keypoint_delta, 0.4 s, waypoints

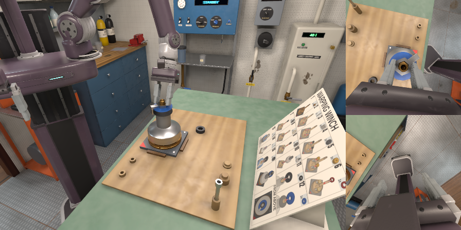R -438 255 401, 0 100 0, -87 0 -50, 94. L -50 344 647, -15 91 -38, -93 0 37, 39. Base. Camera 548, -2 53 85, 100 3 0

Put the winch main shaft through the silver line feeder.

R500500500500500500500500500 L500497502487500505515500494 B500500500
